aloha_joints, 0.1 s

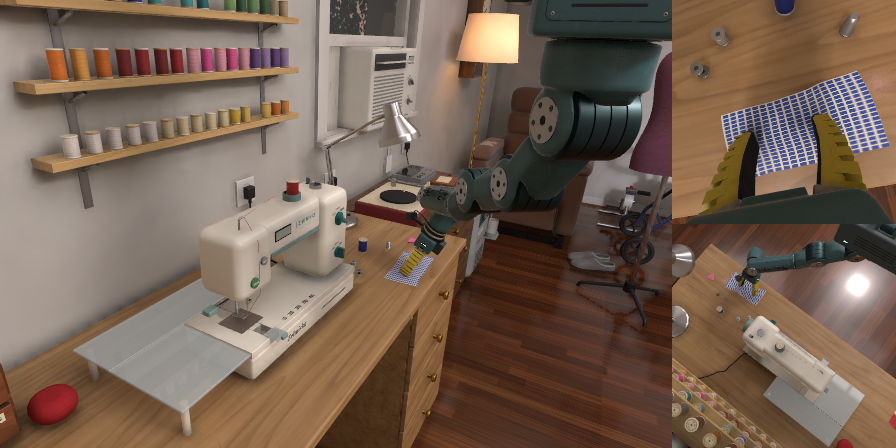R joints 53 40 15 20 23 -61 -62, 364 -439 11, 42 1 -91, 2 -100 0, 69. Torso joints 341. Base. Camera -11 703 632, 44 -81 -38, -87 -49 3
[0.920, 0.691, 0.258, 0.351, 0.398, -1.067, -1.089, 0.74, 0.341, 0.000, 0.000, 0.000]

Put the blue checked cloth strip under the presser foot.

[0.920, 0.702, 0.238, 0.347, 0.400, -1.055, -1.094, 0.95, 0.341, 0.000, 0.000, 0.000]
